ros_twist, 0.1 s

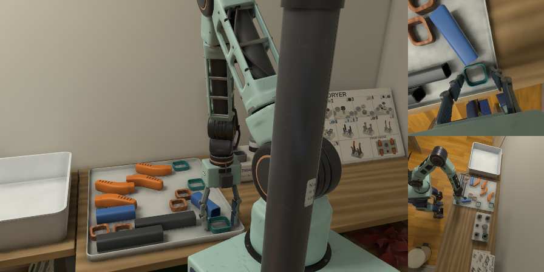R 368 -107 28, -1 0 -100, -31 -95 0, 74. Base. Camera -317 415 608, 77 -52 -35, -56 -83 1

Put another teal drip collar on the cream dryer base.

twist: {linear: {x: 0.000, y: 0.000, z: 0.000}, angular: {x: -0.02, y: -0.03, z: 0.01}}
gripper: {position: 0.074}
cmd_vel: {linear: {x: 0.000, y: 0.000}, angular: {z: 0.00}}
